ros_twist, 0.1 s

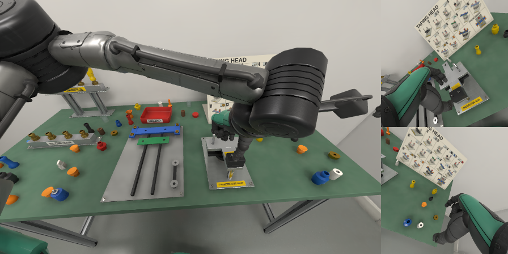R 459 -380 216, -1 0 -100, 98 18 -1, 53, tips 15 0 124, 15 93 125, 6 44 74, -10 40 66, -22 39 60. L 396 -35 151, 0 0 -100, -97 -25 0, 49, tips 15 -15 124, 24 -79 125, 6 -79 125, -10 -40 66, -22 -39 59. Base. Head 12 31. Camera 164 17 406, 74 18 -65, 20 -98 -4

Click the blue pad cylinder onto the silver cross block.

right_twist: {linear: {x: 0.000, y: 0.000, z: 0.000}, angular: {x: 0.00, y: 0.00, z: 0.00}}
right_gripper: {position: 0.053}
right_thumb: {thumb_x: 0.000, thumb_y: 0.000, thumb_z: 0.000}
right_index: {index_x: 0.000, index_y: 0.000, index_z: 0.000}
right_middle: {middle_x: 0.000, middle_y: 0.000, middle_z: 0.000}
right_ring: {ring_x: 0.000, ring_y: 0.000, ring_z: 0.000}
right_little: {little_x: 0.000, little_y: 0.000, little_z: 0.000}
left_twist: {linear: {x: 0.017, y: 0.222, z: 0.073}, angular: {x: 0.00, y: -0.01, z: -0.45}}
left_gripper: {position: 0.049}
left_thumb: {thumb_x: 0.000, thumb_y: 0.000, thumb_z: 0.000}
left_index: {index_x: 0.000, index_y: 0.000, index_z: 0.000}
left_middle: {middle_x: 0.000, middle_y: 0.000, middle_z: 0.000}
left_ring: {ring_x: 0.000, ring_y: 0.000, ring_z: 0.000}
left_little: {little_x: 0.000, little_y: 0.000, little_z: 0.000}
cmd_vel: {linear: {x: 0.000, y: 0.000}, angular: {z: 0.00}}
head: {pan: 0.00, tilt: 0.00}
